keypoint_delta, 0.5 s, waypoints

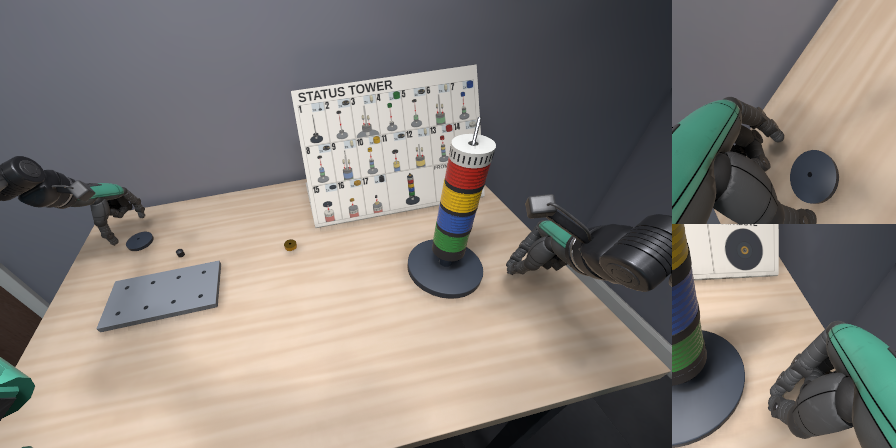R 273 435 354, -33 92 18, 48 0 88, 0, tips 15 39 123, 17 51 125, 6 44 68, -10 41 61, -21 40 55. L -502 441 524, -2 100 0, -24 0 -97, 49, tips 15 -3 125, 15 -90 125, 6 -43 74, -10 -40 66, -21 -39 59. Base. Head 25 33. Camera 1256, -5 67 74, 100 7 0

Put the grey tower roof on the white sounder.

R500500500t500503499i500497499m500500500r500500501l500500500 L503536501501500505499500496t500497500i500504500m500500500r500500500l499500500
